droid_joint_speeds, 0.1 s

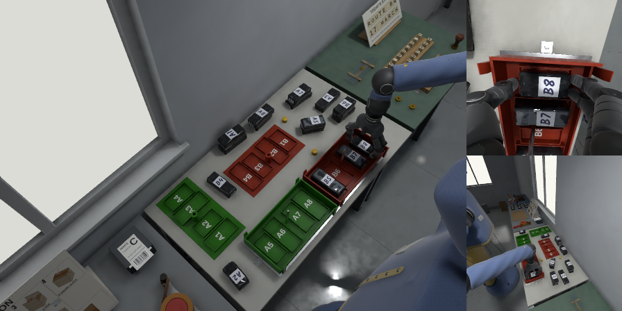R joints 98 74 -122 119 -67 -10 -54, 549 -503 41, 0 0 -100, -99 -11 0, 97, tips 0 -60 176, 15 59 178, -15 59 178. Torso joints 759. Base. Camera 153 425 1402, 44 -31 -84, -64 -76 -6

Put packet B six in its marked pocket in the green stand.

[0.08, 0.04, 0.06, 0.06, -0.13, 0.05, 0.03, 0.37, 0.000, 0.000, 0.000, 0.000, 0.000, 0.000, 0.000, 0.000, 0.000, -0.001, 0.000, 0.000, 0.00]
